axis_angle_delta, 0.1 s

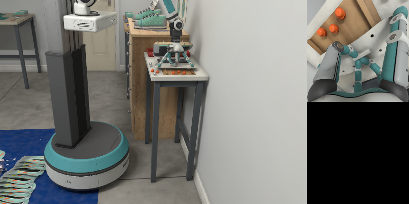R 590 126 839, 6 -17 -98, -33 93 -18, 10, tips 0 -13 132, 106 -34 136, 6 11 132, -7 11 132, -105 -34 136. Camera 830 -1531 1379, -20 88 -43, 97 23 3

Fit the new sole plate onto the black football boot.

position: 0.0 0.0 1.8; rotation: 0.55 -0.82 -0.15 0.1; gripper: 0.0; thumb: 0.0 1.3 -1.1; index: -0.5 0.2 0.4; middle: -0.5 -1.3 -1.1; ring: 0.5 -1.1 -0.8; little: 0.6 0.1 0.4
